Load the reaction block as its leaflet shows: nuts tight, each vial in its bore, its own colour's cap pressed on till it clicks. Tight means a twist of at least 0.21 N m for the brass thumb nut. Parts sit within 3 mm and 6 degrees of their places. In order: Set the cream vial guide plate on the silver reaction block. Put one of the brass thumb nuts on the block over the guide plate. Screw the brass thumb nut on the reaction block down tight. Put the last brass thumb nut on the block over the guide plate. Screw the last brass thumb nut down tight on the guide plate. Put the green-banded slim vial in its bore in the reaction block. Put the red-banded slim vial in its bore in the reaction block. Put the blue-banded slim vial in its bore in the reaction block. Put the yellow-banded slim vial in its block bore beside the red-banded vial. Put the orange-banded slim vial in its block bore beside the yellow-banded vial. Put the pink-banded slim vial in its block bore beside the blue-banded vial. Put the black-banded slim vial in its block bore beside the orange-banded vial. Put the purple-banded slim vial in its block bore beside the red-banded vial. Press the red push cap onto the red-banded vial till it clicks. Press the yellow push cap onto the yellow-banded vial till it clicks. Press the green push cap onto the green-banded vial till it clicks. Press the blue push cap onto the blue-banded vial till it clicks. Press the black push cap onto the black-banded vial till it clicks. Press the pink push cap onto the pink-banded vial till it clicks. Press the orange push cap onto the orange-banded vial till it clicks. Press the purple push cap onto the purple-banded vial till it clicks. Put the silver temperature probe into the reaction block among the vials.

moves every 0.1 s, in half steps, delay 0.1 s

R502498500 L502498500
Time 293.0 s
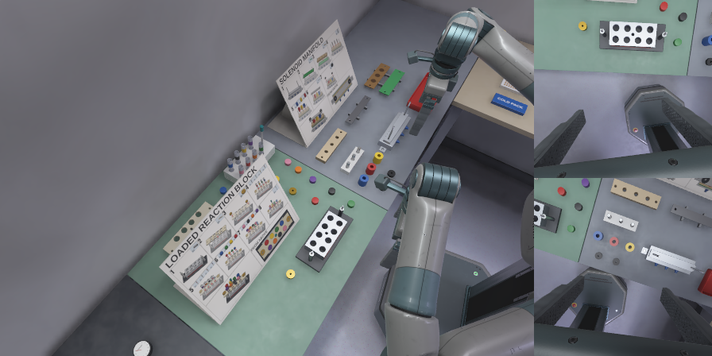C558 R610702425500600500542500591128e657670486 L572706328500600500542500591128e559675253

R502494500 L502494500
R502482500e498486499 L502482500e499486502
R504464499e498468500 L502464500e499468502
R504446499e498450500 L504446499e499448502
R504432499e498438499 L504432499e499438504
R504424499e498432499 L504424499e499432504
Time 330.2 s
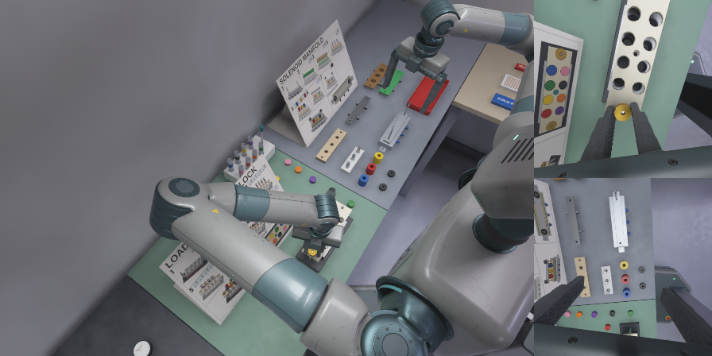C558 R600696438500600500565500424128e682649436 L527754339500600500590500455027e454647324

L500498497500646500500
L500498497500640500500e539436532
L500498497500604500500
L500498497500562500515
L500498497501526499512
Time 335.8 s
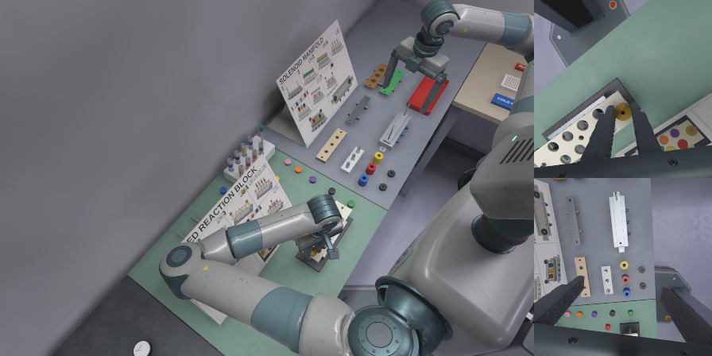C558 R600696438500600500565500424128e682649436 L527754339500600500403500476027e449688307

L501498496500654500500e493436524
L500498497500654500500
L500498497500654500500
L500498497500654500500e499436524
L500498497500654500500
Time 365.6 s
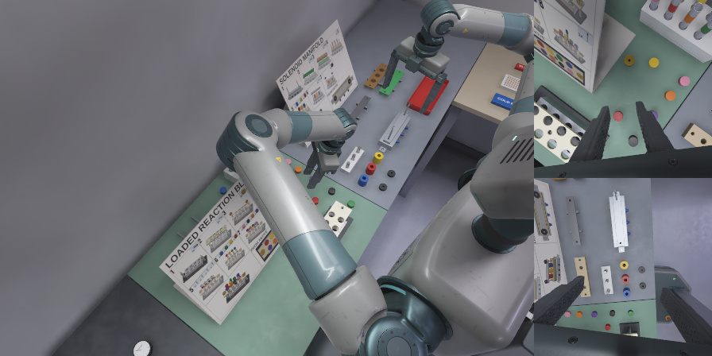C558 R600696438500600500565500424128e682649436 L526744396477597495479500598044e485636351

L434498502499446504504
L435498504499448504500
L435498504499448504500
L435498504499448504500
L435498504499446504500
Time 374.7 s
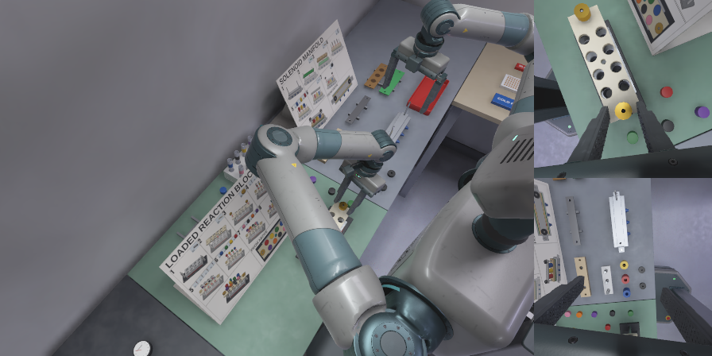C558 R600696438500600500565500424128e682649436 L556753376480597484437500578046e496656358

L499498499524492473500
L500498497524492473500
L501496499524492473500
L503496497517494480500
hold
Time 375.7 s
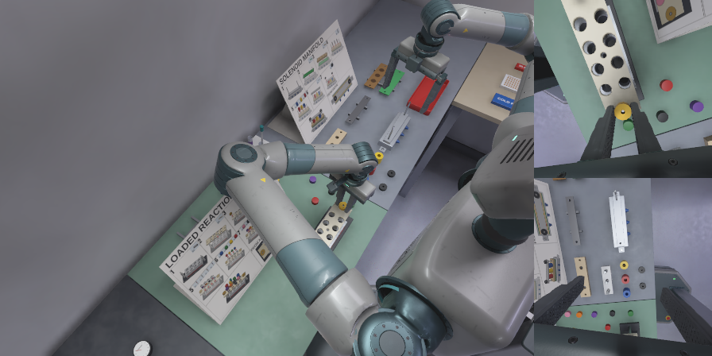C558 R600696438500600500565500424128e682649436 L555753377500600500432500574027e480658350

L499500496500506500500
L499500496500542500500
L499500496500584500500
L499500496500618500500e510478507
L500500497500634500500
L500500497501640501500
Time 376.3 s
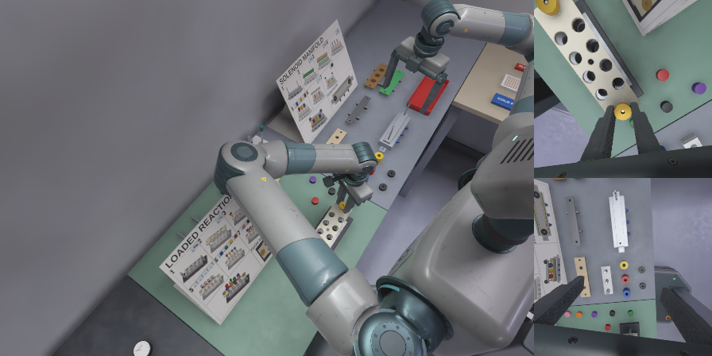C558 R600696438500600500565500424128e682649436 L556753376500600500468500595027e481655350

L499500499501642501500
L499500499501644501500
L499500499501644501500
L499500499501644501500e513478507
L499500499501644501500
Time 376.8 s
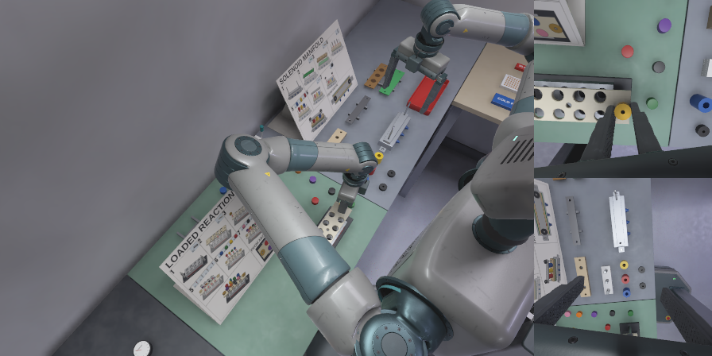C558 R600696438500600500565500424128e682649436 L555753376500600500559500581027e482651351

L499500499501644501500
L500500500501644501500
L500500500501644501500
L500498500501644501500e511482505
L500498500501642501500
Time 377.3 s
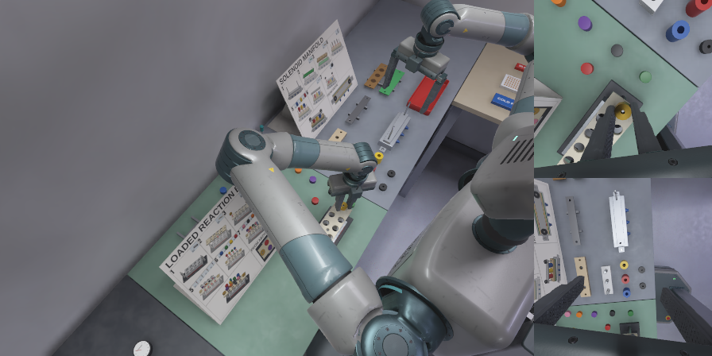C558 R600696438500600500565500424128e682649436 L555753376500600500600500498027e484648352

L500498500501642501500
L500498500501644501500e511484505
L501498499503636500500
L503498500503602500500
L503498500503560500515
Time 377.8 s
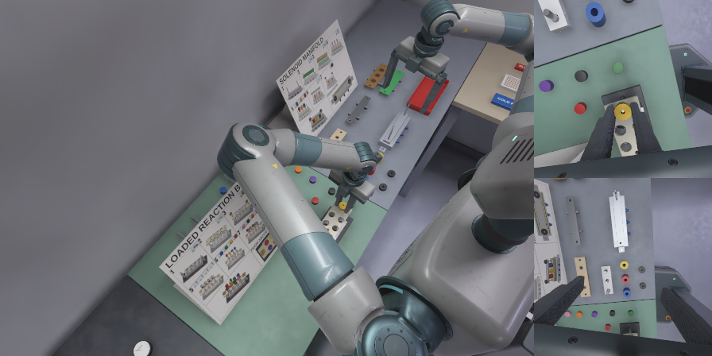C558 R600696438500600500565500424128e682649436 L555753376500600500557500418027e485645352

L503498500503526500512
hold
L499498496500502500500
L499498496500492500500
L499500496500454500500
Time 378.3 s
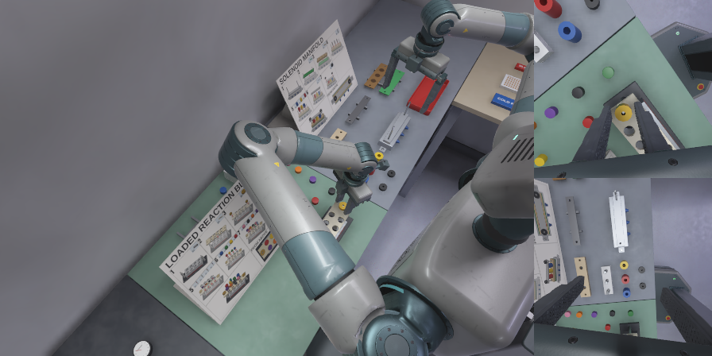C558 R600696438500600500565500424128e682649436 L555753377500600501542501409039e485644352

L500500497500410500500e501508501
L500500497500374500500
L500498497500356500500
L500498497501350499500
L500498497501348499500e494518497
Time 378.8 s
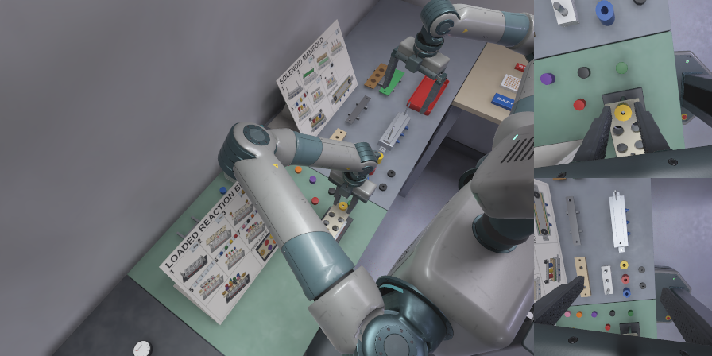C558 R600696438500600500565500424128e682649436 L555753376500600500589501454039e484646352

L500498497501346499500
L500498497499346499500
L500498497499346499500
L500498497499346499500
L500498497500346500500e494520497
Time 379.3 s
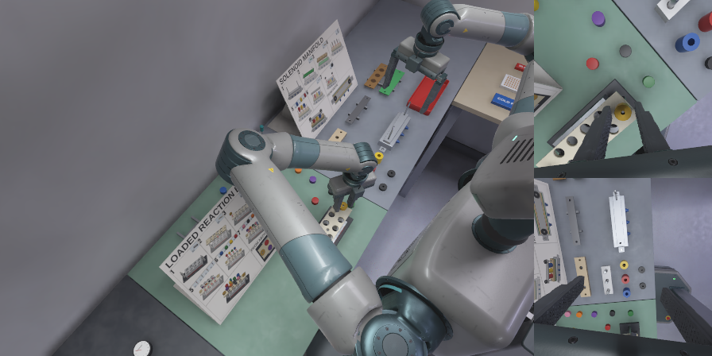C558 R600696438500600500565500424128e682649436 L555753376500600500586500552039e482650351

L500498497501346499500
L500500497500346500500
L500500497501346499500
L500498497500348500500e493522496
L500498497500348500500
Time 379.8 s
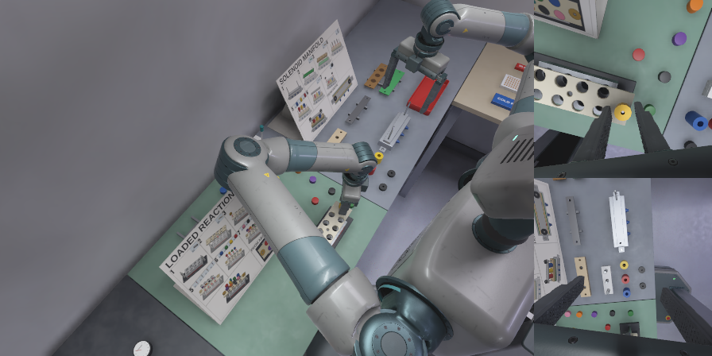C558 R600696438500600500565500424128e682649436 L555753377500600500500500600039e481655350

L500498497500348500500
L501498499500346500500
L501498496500346500500
L501498496500346500500
L500500497500346500500e493532493
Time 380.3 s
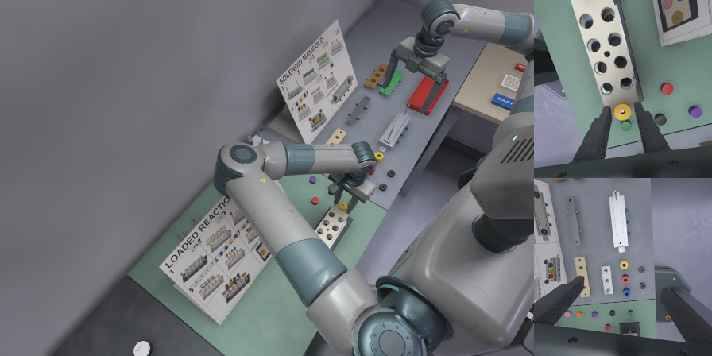C558 R600696438500600500565500424128e682649436 L555753377500600500414500552039e479660349

L500500497500346500500
L499500499501346501500
L500498497501346501500
L500498497500346500500e496532493
L500498497500346500500
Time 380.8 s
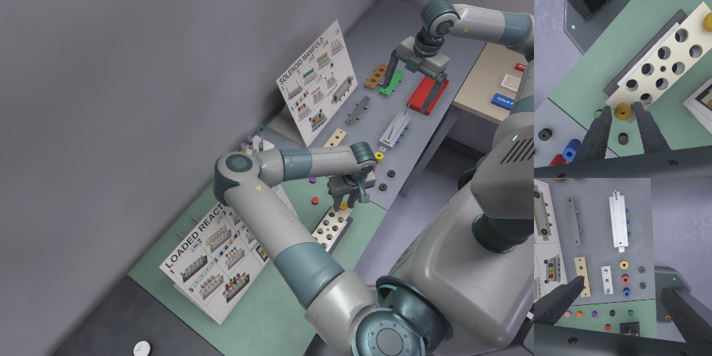C558 R600696438500600500565500424128e682649436 L555753377500600500412500453039e478667347

L500498497501346499500
L500498497500354500500
L501498496500392500500
hold
hold
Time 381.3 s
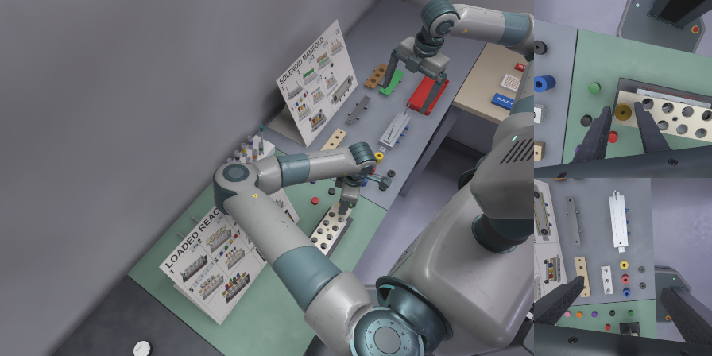C558 R600696438500600500565500424128e682649436 L555753376500600500484500401039e477673346

L500500497
hold
hold
L500498497500488500500
L500500497500480500462
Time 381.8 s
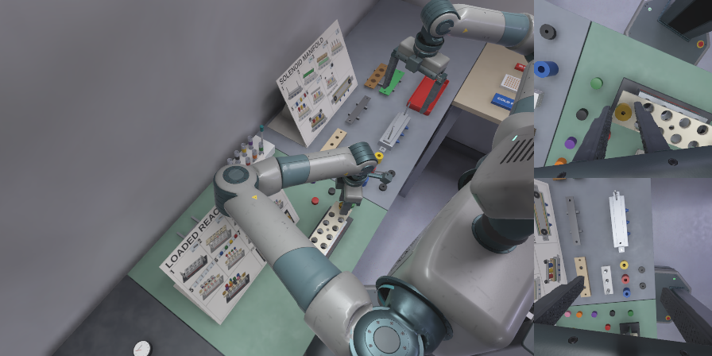C558 R600696438500600500565500424128e682649436 L555753376500600500491500400039e477673346

L500500497500480500500
hold
hold
L499498499500506500500
L499498499500546500500e503482506
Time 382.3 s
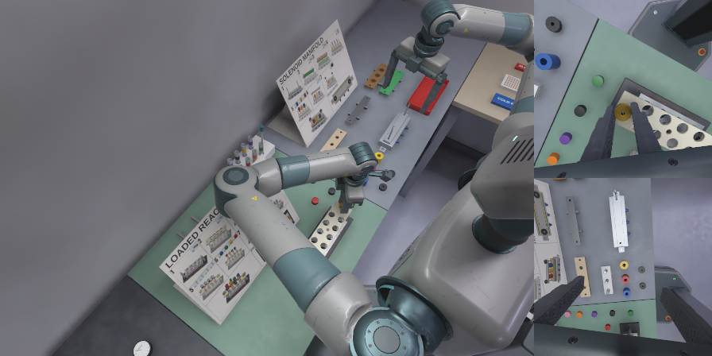C558 R600696438500600500565500424128e682649436 L555753376500600500500500400027e477674346

L499498499500592500500
L499498499501628501500
L499498499501646501500
L499498499501654501500e506458511
L499498499500656500500
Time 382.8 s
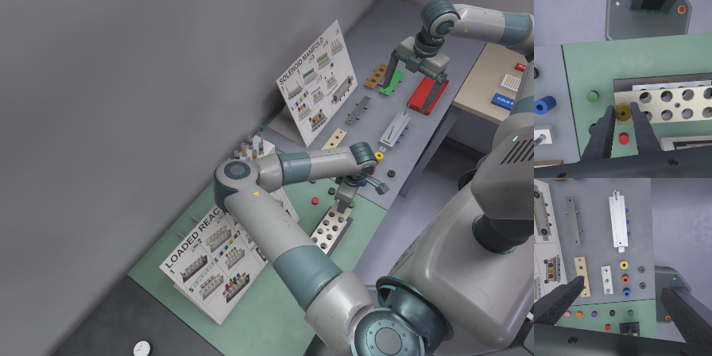C558 R600696438500600500565500424128e682649436 L555753376500600500431500428027e478668347

L499498499501658501500
L499498499501658501500
L499498499501658501500e506462508
L500498500500658500500
L500498500500658500500
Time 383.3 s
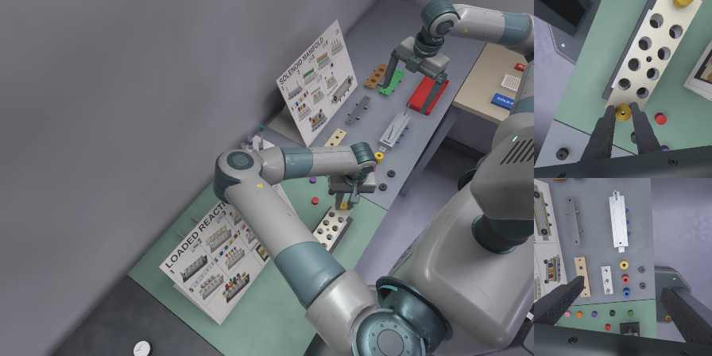C558 R600696438500600500565500424128e682649436 L555754376500600500403500523027e479661349

L501498499501658501500e509466508
L501498499503658500500
L501498499500658500500
L501498499500658500500
L501498499500656500500e510472507
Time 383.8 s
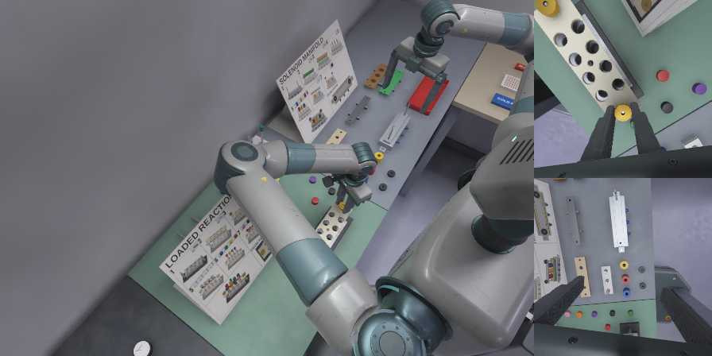C558 R600696438500600500565500424128e682649436 L555754376500600500472500596027e481656350

L501498499500656500500
L501498499500656500500
L501498499500658500500
L500498497500658500500e507476504
L500498497500658500500
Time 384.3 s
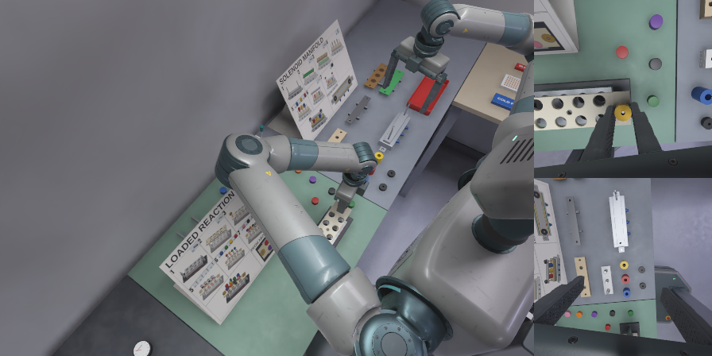C558 R600696438500600500565500424128e682649436 L555754376500600500569500572027e482651351

L500498497500656500500
L500498497500656500500e511478505
L500498497500656500500
L500498497500656500500
L500498497500656500500
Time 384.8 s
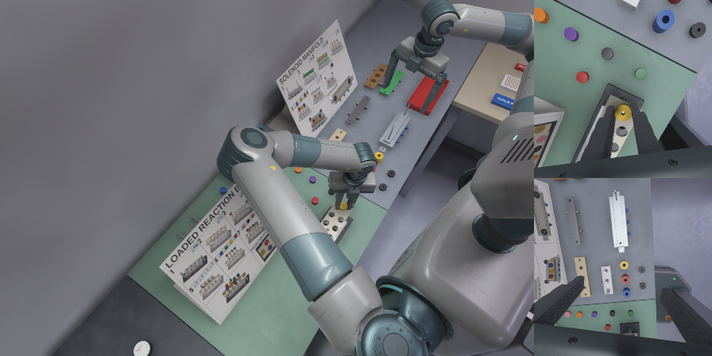C558 R600696438500600500565500424128e682649436 L555754377500600500597500476027e484647352

L500498497500656500500
L500498497500650500500e510482504
L500498497500610500500
L500498497500566500515
L500498497500528500512
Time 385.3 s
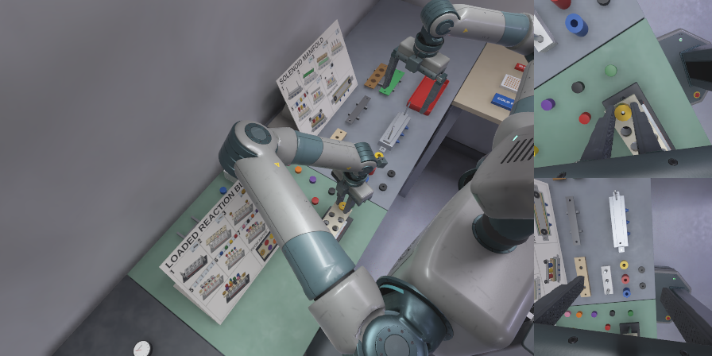C558 R600696438500600500565500424128e682649436 L555754377500600500545500411040e486644353

hold
L500498497
L500498497500494500500
L500498497500454500500
L500498497500410500500
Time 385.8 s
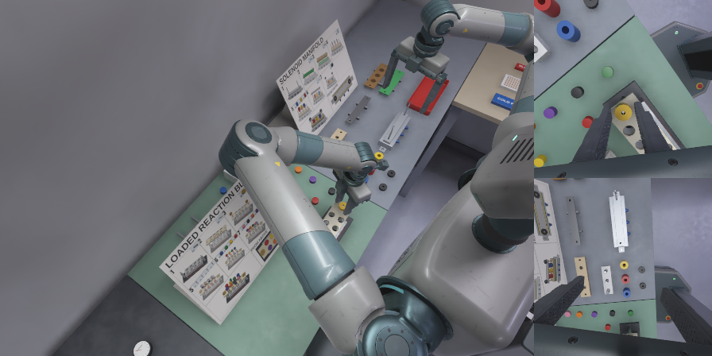C558 R600696438500600500565500424128e682649436 L555754377500600500546500411039e486644353

L500498497500374500500
L500498497500356500500
L500498497500350500500
L500498497500348500500e496514499
L499498496500346500500
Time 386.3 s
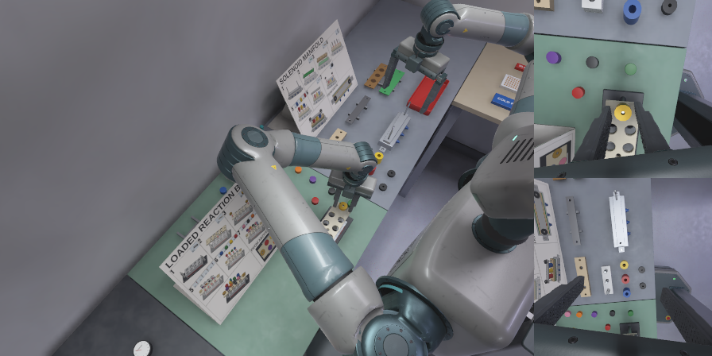C558 R600696438500600500565500424128e682649436 L555753377500600500598500481039e484647352

L500498497500346500500
L500500497500346500500
L500500497500346500500
L500498497501346501500
L500498497503346500500e493522496
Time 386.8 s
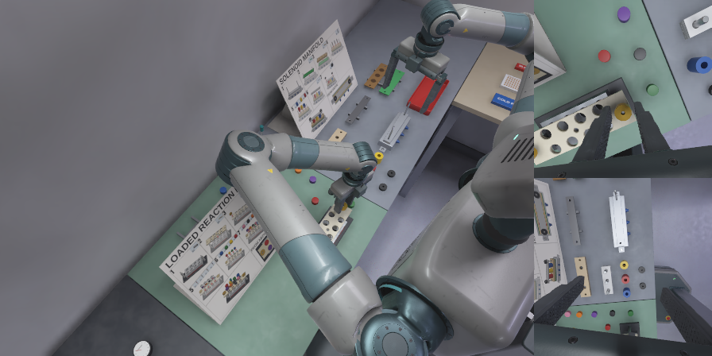C558 R600696438500600500565500424128e682649436 L555754377500600500567500575039e482651351

L501498496500346500500
L500498497501346499500
L500498497501346499500
L500498497500346500500e491526494
L500500497500348500500
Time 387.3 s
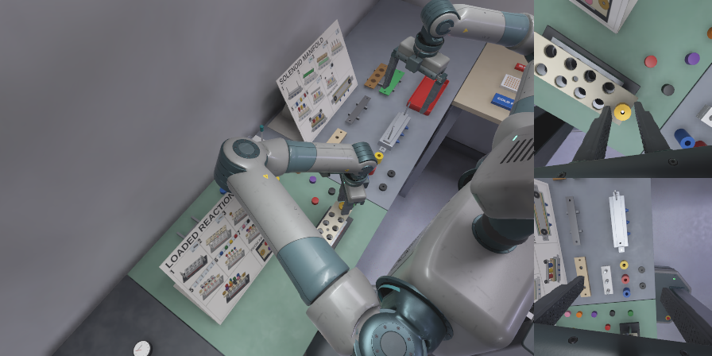C558 R600696438500600500565500424128e682649436 L555753376500600500470500595039e480656350

L500498497500348500500
L501500496500346500500e496528496
L500498497500346500500
L500498497500346500500
L500498497500346500500
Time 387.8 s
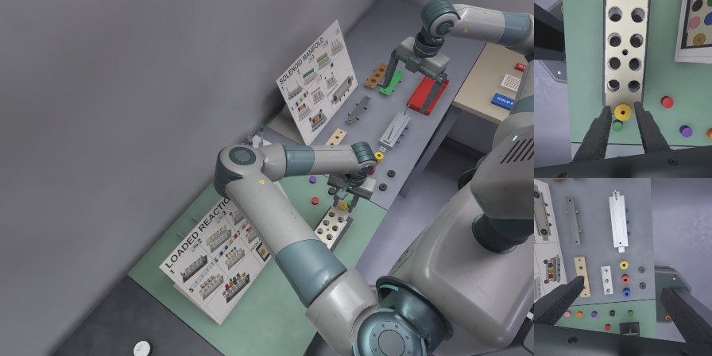C558 R600696438500600500565500424128e682649436 L555753376500600500403500524039e479661349

L500498497501346501500
L500498497501346501500e497532494
L500498497501346501500
L500498497500346500500
L500500497500348500500e493536490
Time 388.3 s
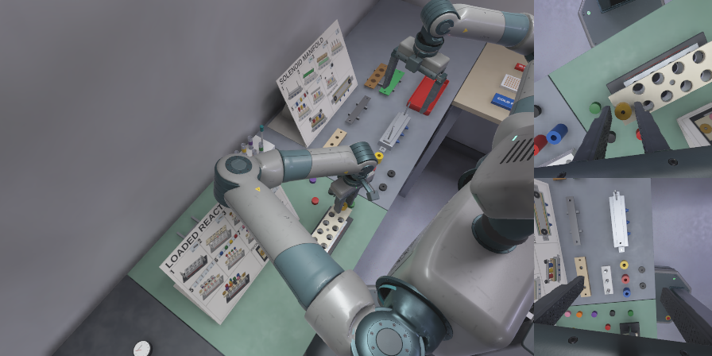C558 R600696438500600500565500424128e682649436 L555753376500600500429500429039e478668347

L500500497501354499500
L500500497500392500500
L500498497500436500500
hold
L500498497
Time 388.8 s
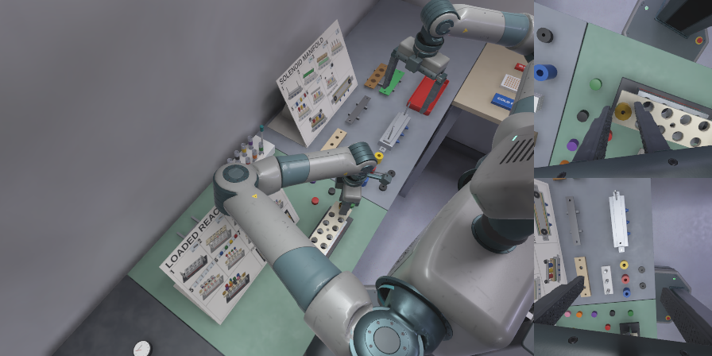C558 R600696438500600500565500424128e682649436 L555753377500600500489500401039e477672346

hold
hold
L500500497500490500500
L501500496500480500462
L500500497500480500500
hold
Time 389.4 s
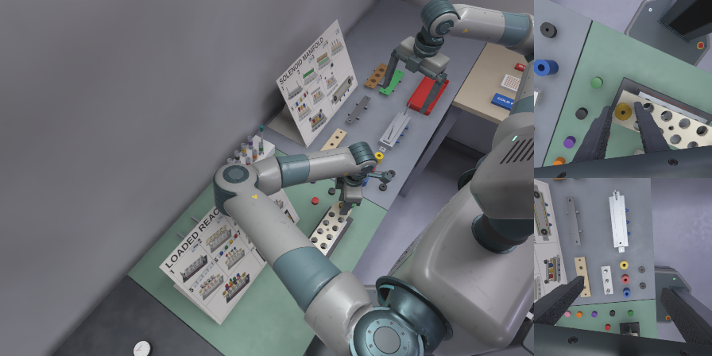C558 R600696438500600500565500424128e682649436 L555754376500600500496500400027e477673346

L500500497
L500500497501504501500
L500500497501544501500
L500500497500590500500e502472507
L500500497500628500500
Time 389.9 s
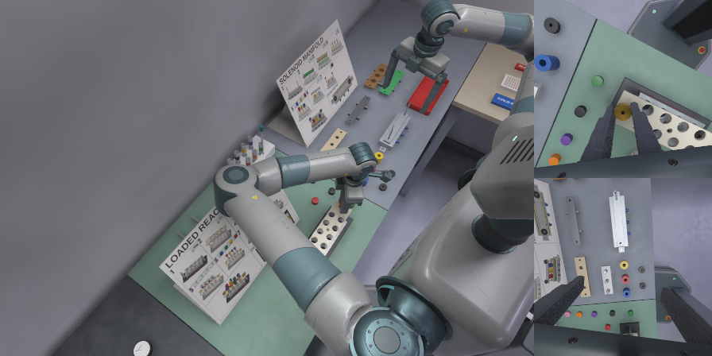C558 R600696438500600500565500424128e682649436 L555754376500600500489500401027e477672346

L500500497500646500500
L500500497500654500500
L500500497500656500500e509462511
L500500497500656500500
L500500497500656500500
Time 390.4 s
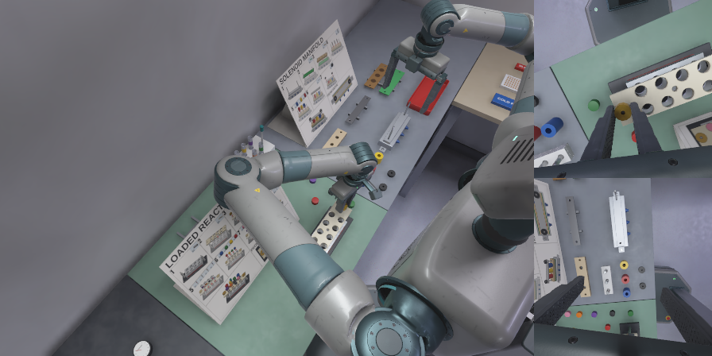C558 R600696438500600500565500424128e682649436 L555754376500600500412500453027e478665348

L500500497500656500500
L500500497500658500500e509468508
L500500497500658500500
L500500497500658500500
L500500497500656500500
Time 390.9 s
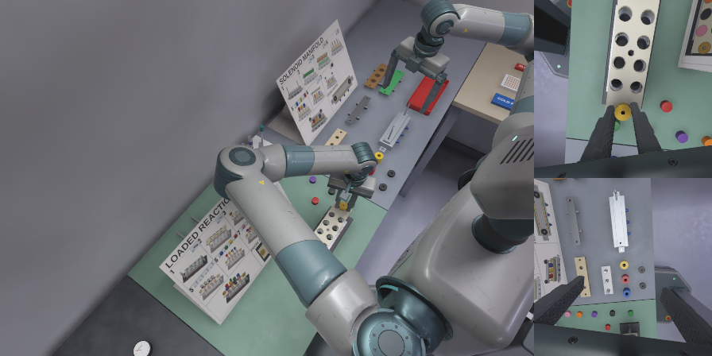C558 R600696438500600500565500424128e682649436 L555754376500600500415500553027e480658350

L500500497500656500500e511472508
L500500497500656500500
L500498497500656500500
L500498497500656500500
L500498497500656500500e513476507
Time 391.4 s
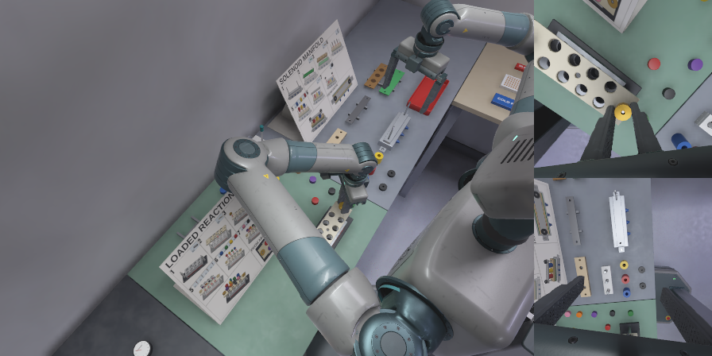C558 R600696438500600500565500424128e682649436 L555754376500600500503500600027e482653351

L500498497500658500500
L500498497500658500500
L500498497500658500500
L500498497500656500500e511478505
L500498497500656500500
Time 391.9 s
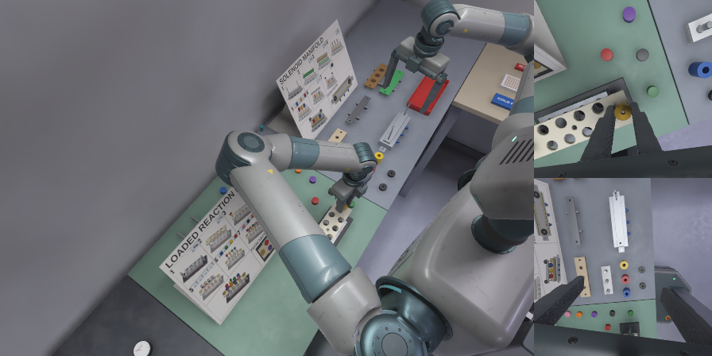C558 R600696438500600500565500424128e682649436 L555754376500600500588500547027e483649351

L500498497500656500500
L500498497500656500500
L500498497500656500500e511482505
L500498497500656500500
L500498497500650500500
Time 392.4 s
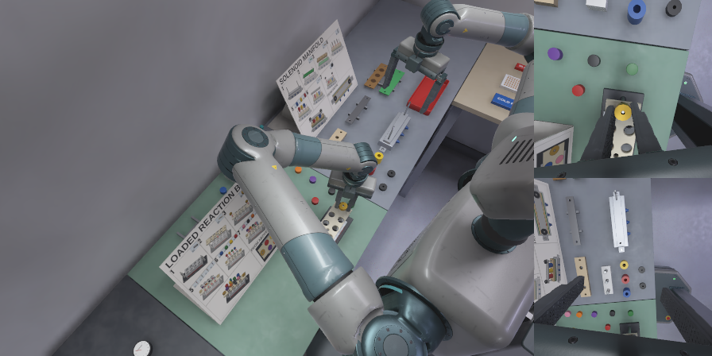C558 R600696438500600500565500424128e682649436 L555754376500600500585500447027e485645352

L500498497500610500500
L500498497500566500515
L500498497500528500512
hold
hold
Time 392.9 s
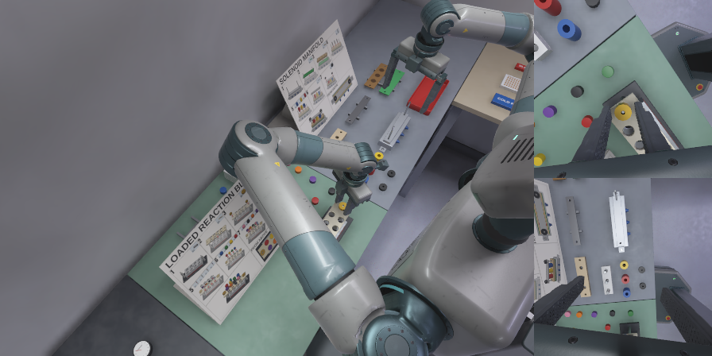C558 R600696438500600500565500424128e682649436 L555754376500600500541500409039e486644353

L500498497500494500500
L500498497500454500500
L500498497500410500500
L500498497500374500500e496512499
L500500497500356500500
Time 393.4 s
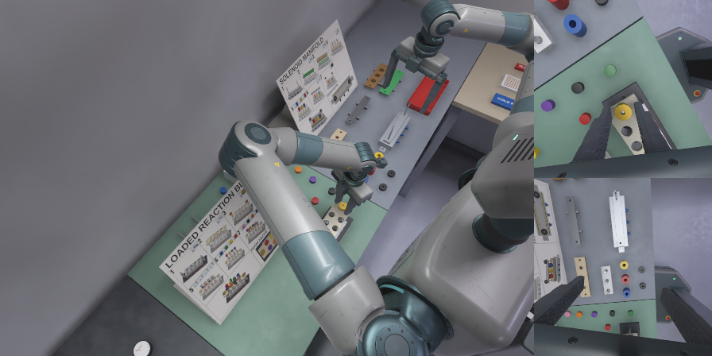C558 R600696438500600500565500424128e682649436 L555754376500600500563500423039e485645352

L500498497500350500500
L500498497500348500500
L500498497500346500500e494514497
L500498497500346500500
L500500497500346500500
